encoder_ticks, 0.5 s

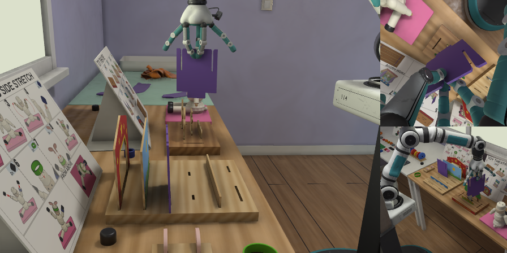R joints 35 24 87 0 70 -101, 526 -322 267, -2 1 -100, 40 92 0, 2, tips 0 -5 146, 112 -36 129, 6 9 146, -6 9 146, -112 -36 129. Torso joints 595. Base. Camera 812 851 399, -21 -93 -30, -98 22 2
2442,2322,3038,2047,2845,900,2,0,-5,146,112,-36,129,6,9,146,-6,9,146,-112,-36,129,595,0,0,2048

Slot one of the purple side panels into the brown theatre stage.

2459,2415,3015,2043,2774,717,0,0,14,133,112,-36,129,-3,-4,137,3,-5,135,-112,-36,129,595,0,0,2048
